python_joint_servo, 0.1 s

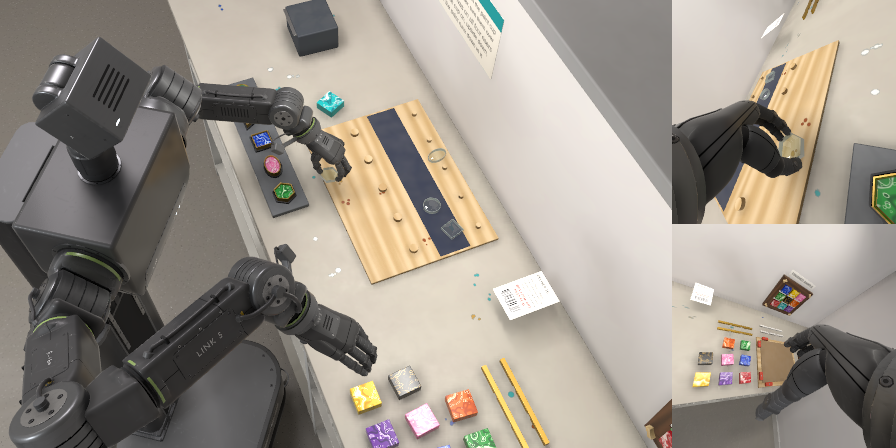R joints 144 48 -122 121 90 -68 70, 473 -165 449, 0 0 -100, 100 0 0, 81, tips 13 -10 103, 18 89 104, 3 90 105, -11 90 102, -24 88 86. L joints -40 30 29 121 49 -55 -16, 309 400 63, 1 1 -100, -99 13 -1, 33, tips 13 -16 105, 19 -61 105, 5 -62 105, -8 -34 48, -18 -34 44. Torso joints 869. Base. Camera 598 -602 1531, -14 51 -85, 97 24 -2
right.servo_j([2.510, 0.840, -2.122, 2.115, 1.573, -1.191, 1.221])
right.gripper.move(0.081)
right.move_thumb(0.013, -0.010, 0.103)
right.move_index(0.018, 0.089, 0.104)
right.move_middle(0.003, 0.090, 0.105)
right.move_ring(-0.011, 0.090, 0.102)
right.move_little(-0.024, 0.088, 0.086)
left.servo_j([-0.695, 0.516, 0.507, 2.116, 0.863, -0.954, -0.287])
left.gripper.move(0.033)
left.move_thumb(0.013, -0.016, 0.105)
left.move_index(0.019, -0.061, 0.105)
left.move_middle(0.005, -0.062, 0.105)
left.move_ring(-0.008, -0.034, 0.048)
left.move_little(-0.018, -0.034, 0.044)
torso.move(0.869)
base.move(0.000, 0.000, 0.000)

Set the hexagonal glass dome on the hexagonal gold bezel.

right.servo_j([2.509, 0.839, -2.123, 2.114, 1.571, -1.190, 1.222])
left.servo_j([-0.920, 0.500, 0.548, 2.212, 1.054, -0.878, -0.546])
left.gripper.move(0.018)
left.move_thumb(0.014, -0.025, 0.103)
left.move_index(0.019, -0.056, 0.104)
left.move_middle(0.005, -0.058, 0.104)
left.move_ring(-0.008, -0.034, 0.049)
